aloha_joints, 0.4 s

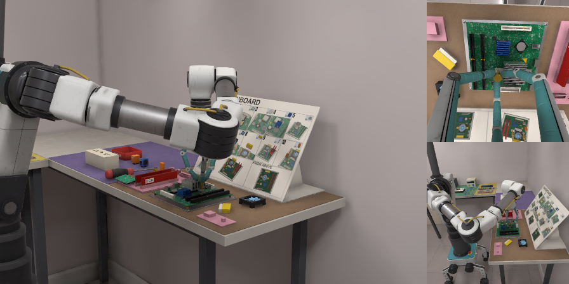R joints 74 49 -60 102 -102 105 169, 523 -205 60, 0 0 -100, 52 85 0, 12, tips 0 -12 199, 9 7 199, -12 5 199. Torso joints 267. Base. Camera -540 -1380 510, 67 71 -21, 73 -69 0
[1.299, 0.864, -1.046, 1.780, -1.776, 1.840, 2.946, 0.07, 0.000, -0.012, 0.199, 0.009, 0.007, 0.199, -0.012, 0.005, 0.199, 0.267, 0.000, 0.000, 0.000]

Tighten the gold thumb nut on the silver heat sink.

[1.300, 0.864, -1.046, 1.779, -1.776, 1.839, 2.943, 0.12, 0.000, -0.017, 0.199, 0.014, 0.010, 0.199, -0.017, 0.007, 0.199, 0.267, 0.000, 0.000, 0.000]
